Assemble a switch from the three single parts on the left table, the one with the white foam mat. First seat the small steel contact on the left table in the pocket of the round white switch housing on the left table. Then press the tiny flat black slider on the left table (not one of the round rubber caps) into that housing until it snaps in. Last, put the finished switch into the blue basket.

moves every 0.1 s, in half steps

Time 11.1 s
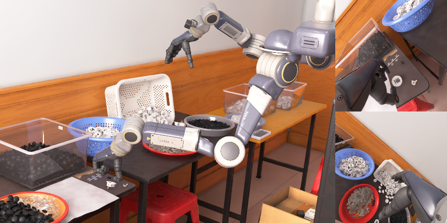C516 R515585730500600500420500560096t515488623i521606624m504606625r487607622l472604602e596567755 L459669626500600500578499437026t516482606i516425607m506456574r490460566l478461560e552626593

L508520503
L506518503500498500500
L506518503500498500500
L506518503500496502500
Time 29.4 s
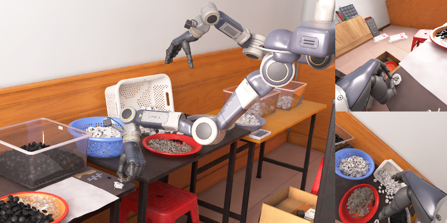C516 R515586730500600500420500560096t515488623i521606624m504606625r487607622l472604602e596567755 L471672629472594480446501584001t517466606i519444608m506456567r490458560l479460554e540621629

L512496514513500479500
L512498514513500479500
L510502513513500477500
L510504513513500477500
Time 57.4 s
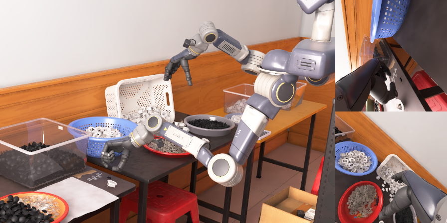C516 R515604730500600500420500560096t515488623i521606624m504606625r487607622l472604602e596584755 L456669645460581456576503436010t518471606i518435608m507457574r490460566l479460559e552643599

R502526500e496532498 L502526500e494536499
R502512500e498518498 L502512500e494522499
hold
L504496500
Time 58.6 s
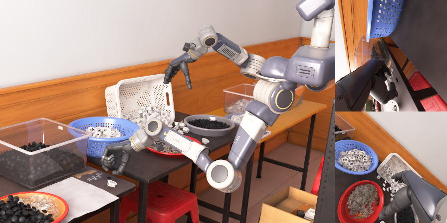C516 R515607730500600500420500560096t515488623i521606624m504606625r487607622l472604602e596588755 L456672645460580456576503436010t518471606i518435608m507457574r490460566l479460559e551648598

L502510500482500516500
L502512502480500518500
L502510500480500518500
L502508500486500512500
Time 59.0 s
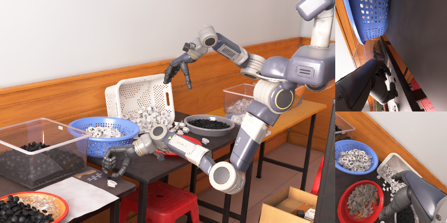C516 R515607730500600500420500560096t515488623i521606624m504606625r487607622l472604602e596588755 L456674645451567445576503435010t518471606i518435608m507457574r490460566l479460559e554650600

L502504500491500509500
L502502500
L502504500
L502504500
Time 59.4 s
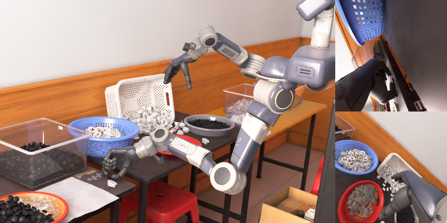C516 R515607730500600500420500560096t515488623i521606624m504606625r487607622l472604602e596588755 L456675645449564443576503435010t518471606i518435608m507457574r490460566l479460559e555651601

L502504500
hold
hold
Lt500496501i500504500
Li500505500
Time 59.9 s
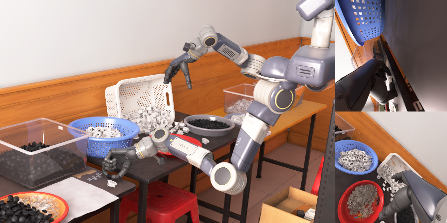C516 R515607730500600500420500560096t515488623i521606624m504606625r487607622l472604602e596588755 L456676645449564443576503435009t517470606i518436608m507457574r490460566l479460559e555651601

Li500505500
Lt501497500i501505500
Li501505500
Lt501498500i501505500
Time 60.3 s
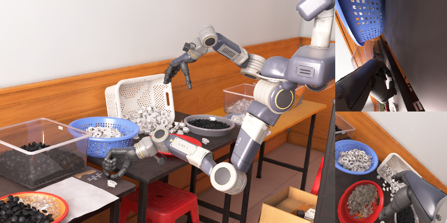C516 R515607730500600500420500560096t515488623i521606624m504606625r487607622l472604602e596588755 L456676645449564443576503435001t517466607i519442608m507457574r490460566l479460559e555651601

Lt500498500i500505500
Lt500501499i500501499
Lt501498498i501503498m500500499r500500499l500500499
Li501503497m500500497r500500497l500500497
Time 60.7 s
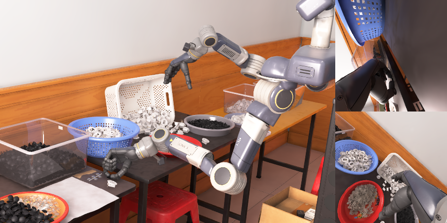C516 R515607730500600500420500560096t515488623i521606624m504606625r487607622l472604602e596588755 L456676645449564443576503435001t517466606i519444608m507457574r490460566l479460559e555651601

Lt501496498i501504498
Lm500500497r500500497l500500498
Lm500500497r500500497l500500498
L502496498m500500497l500499498
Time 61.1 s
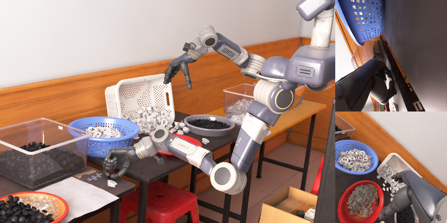C516 R515607730500600500420500560096t515488623i521606624m504606625r487607622l472604602e596588755 L456676645449564443576503435001t517466606i519444608m507457570r491460562l479460556e555651601

L502490498m500500497r500500497l500499498
L502484498t500497499m500500497r499499498l500499498
L502482500t500498499i500503499m500499498
L502486500m500499500l501500500
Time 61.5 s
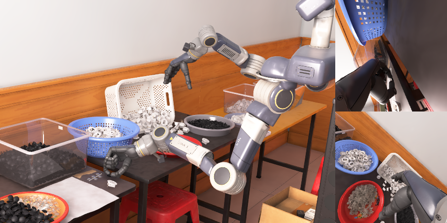C516 R515607730500600500420500560096t515488623i521606624m504606625r487607622l472604602e596588755 L456673645449564443576503435001t517466606i519444608m507456566r490459559l478459553e555651601

Lr500499501
Lm500500502l500501501
hold
L502496500
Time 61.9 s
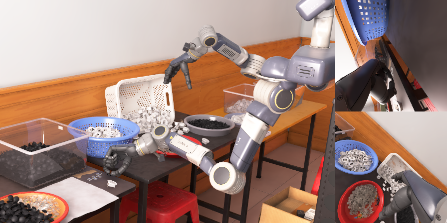C516 R515607730500600500420500560096t515488623i521606624m504606625r487607622l472604602e596588755 L456673645449564443576503435001t518466606i519444608m507456568r490459560l478460554e555650601

L504482497
L505468491502500496500
L504470486512504487500e482486482
L502478486519506478500
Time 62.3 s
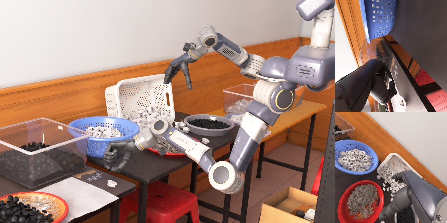C516 R515607730500600500420500560096t515488623i521606624m504606625r487607622l472604602e596589755 L457668643452571448575502434001t518466606i519444608m507456568r490458560l478460554e553649599

L502482486521508474500
L502484484522508472500
L502486482522508472500
L504488482522508472500
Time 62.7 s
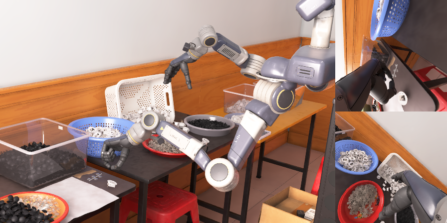C516 R515607730500600500420500560096t515488623i521606624m504606625r487607622l472604602e596588755 L457666640464585461571498430001t518466606i519444608m507456568r490458560l478460554e549645594

L504490482522508470500
L502492482522508470500
L502494482520508470500
L502496482520508470500
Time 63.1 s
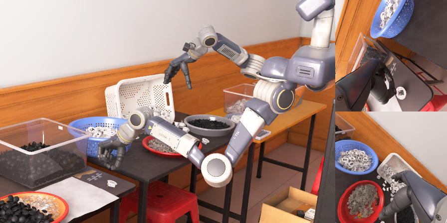C516 R515607730500600500420500560096t515488623i521606624m504606625r487607622l472604602e596589755 L458665636485597479565493425001t518466606i519444608m507456568r490458560l478460554e544640591

L502498482518508470500
L504500482518508470500
L502500482518508470500
L502502482516508470500
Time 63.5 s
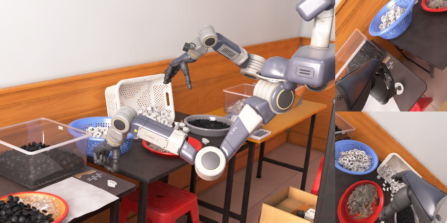C516 R515607730500600500420500560096t515488623i521606624m504606625r487607622l472604602e596589755 L459665633507599492558489419001t518466606i519444608m507456568r490458560l478460554e538635590

L502504484516508470500
L502506484516508470500
L500506486514508468500
L500508488512508469500
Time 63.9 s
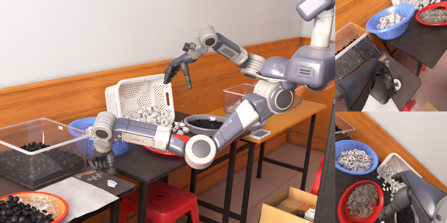C516 R515607730500600500420500560096t515488623i521606624m504606625r487607622l472604602e596589755 L459667630531595502550486414001t518466606i519444608m507456568r490458560l478460554e530627592

L501514490509506479500
L505518489505502489500
L505512493t500497499m500500499
hold
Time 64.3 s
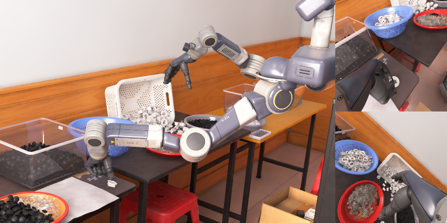C516 R515607730500600500420500560096t515488623i521606624m504606625r487607622l472604602e596589755 L460670628538592505547485413001t517466606i519444608m507456567r490458560l478460554e526622595

Lm499500500
Lm500500501
hold
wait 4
L502500500500504500500
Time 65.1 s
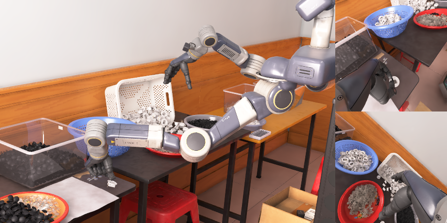C516 R515607730500600500420500560096t515488623i521606624m504606625r487607622l472604602e596589755 L460670628538592504547485413001t517466607i519444608m507456568r490458560l478460554e526622595

L502502500500508500500
L502502500500506500500
hold
L502500500
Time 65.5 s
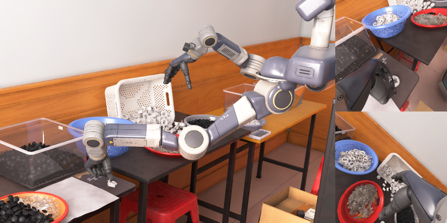C516 R515607730500600500420500560096t515488623i521606624m504606625r487607622l472604602e596589755 L460671628539592503544485411001t517466607i519444608m507456568r490458560l478460554e525621596

L502500498
L502500500
L502500500
hold
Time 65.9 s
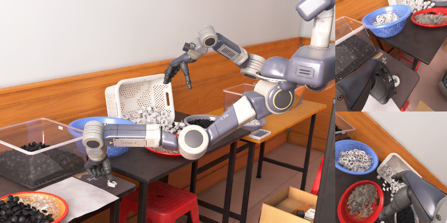C516 R515607730500600500420500560096t515488623i521606624m504606625r487607622l472604602e596589755 L460671628539592503544485411001t517466607i519444608m507456568r490458560l478460554e525621596

L502498502
hold
L502498502
hold
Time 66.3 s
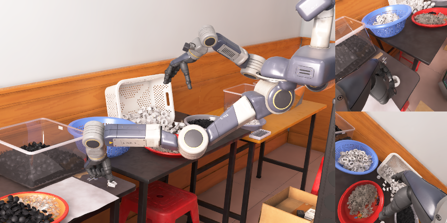C516 R515607730500600500420500560096t515488623i521606624m504606625r487607622l472604602e596589755 L459672628539592503544485411001t517466607i519444608m507456568r490458560l478460554e525621597

hold
hold
hold
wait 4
L502498500504502502500
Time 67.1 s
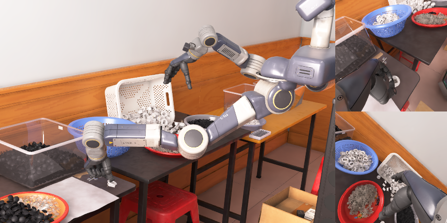C516 R515607730500600500420500560096t515488623i521606624m504606625r487607622l472604602e596589755 L459672629539592503544485411001t517466607i519444608m507456568r490458560l478460554e525621597

L502496500509504505500
L504498499513506506500
L504498497515506506500
L504498499517506506500
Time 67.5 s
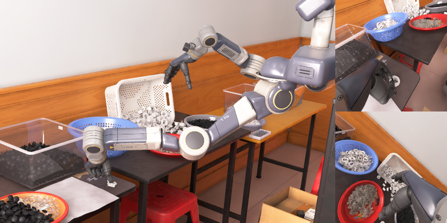C516 R515607730500600500420500560096t515488623i521606624m504606625r487607622l472604602e596589755 L459672628535593512540496409001t517466607i519444608m507456568r490458560l478460554e525621596

L504498499515506506500
L504498499513506506500
L502498498511506505500
L502498500508502503500
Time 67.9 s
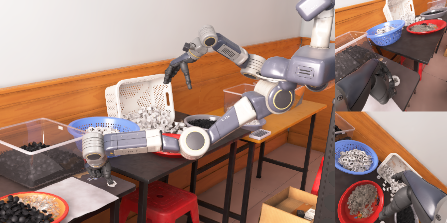C516 R515607730500600500420500560096t515488623i521606624m504606625r487607622l472604602e596589755 L459672628532593519536507407001t517466607i519444608m507456568r490458560l478460554e525621596

hold
L504498500500500500500
hold
hold
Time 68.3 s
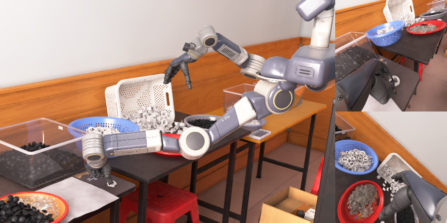C516 R515607730500600500420500560096t515488623i521606624m504606625r487607622l472604602e596589755 L459672628532593520536507407001t517466607i519444608m507456568r490458560l478460554e525621596

hold
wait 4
L502498502492498497500
L502498502483494494500
L501496504479492493500
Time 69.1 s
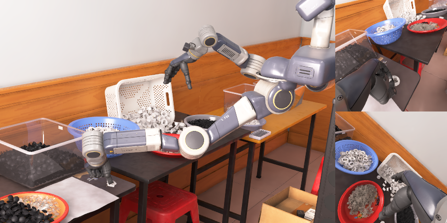C516 R515607730500600500420500560096t515488623i521606624m504606625r487607622l472604602e596589755 L459672628534593515538501408001t517466607i519444608m507456568r490458560l478460554e525621596

L501498504481492494500e494490499
L501498504483494494500
L501498504487494494500
L501498504490496497500
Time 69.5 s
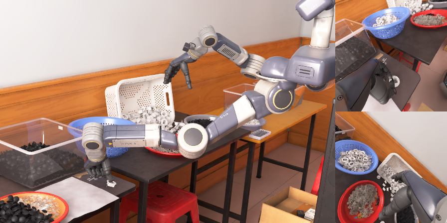C516 R515607730500600500420500560096t515488623i521606624m504606625r487607622l472604602e596588755 L459672629538592504543487411001t517466607i519444608m507456568r490458560l478460554e524620596

hold
L502496502
L502496502500500500500
hold
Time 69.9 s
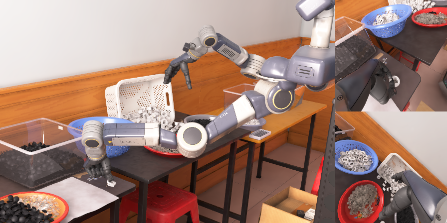C516 R515607730500600500420500560096t515488623i521606624m504606625r487607622l472604602e596588755 L459672629539592503543484411001t517466607i519444608m507456568r490458560l478460554e524619597

hold
L504498500
hold
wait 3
L502498500504506500500
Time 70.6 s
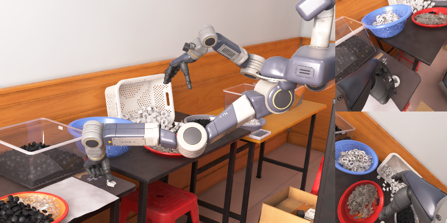C516 R515607730500600500420500560096t515488623i521606624m504606625r487607622l472604602e596588755 L459672629539592503543484411001t517466607i519444608m507456568r490458560l478460554e524619597

L502498500508510503500
L502496500509508505500
L504498500511506505500
L504498499512506503500
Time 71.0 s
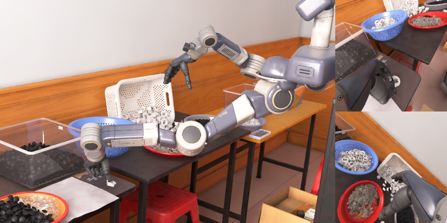C516 R515607730500600500420500560096t515488623i521606624m504606625r487607622l472604602e596588755 L458672629536593507538492408001t517466607i519444608m507456568r490458560l478460554e523618598

L504498499512504503500
hold
hold
hold
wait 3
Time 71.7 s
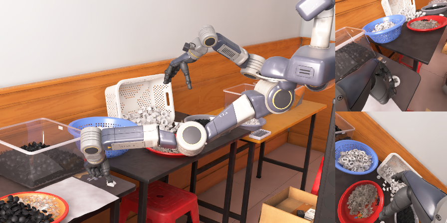C516 R515607730500600500420500560096t515488623i521606624m504606625r487607622l472604602e596588755 L459672629535593511536497407001t517466607i519444608m507456568r490458560l478460554e523618598

hold
hold
L502498500504502502500
L504498500508504503500
L504498500508506503500
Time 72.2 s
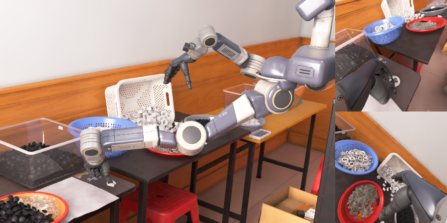C516 R515607730500600500420500560096t515488623i521606624m504606625r487607622l472604602e596588755 L459672629534593513534501406001t517466607i519444608m507456568r490458560l478460554e523618598

L504498500508504503500
L504496499508502503500
L504498499508502503500
hold
